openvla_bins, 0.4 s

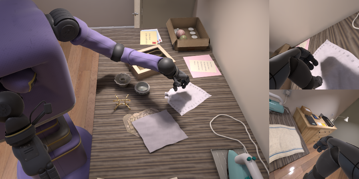R -221 213 565, 0 68 73, 55 61 -57, 83, tips 17 -11 104, 26 92 107, 7 92 107. L 223 -12 1078, 0 68 73, -81 43 -40, 28, tips 16 -18 105, 26 -62 107, 7 -62 107. Camera 841, 0 -68 -73

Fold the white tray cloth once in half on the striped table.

128 128 128 128 128 128 255 128 128 128 128 128 128 128 128 128 113 129 124 129 165 168 89 129 128 129 128 128 128 128 128 128
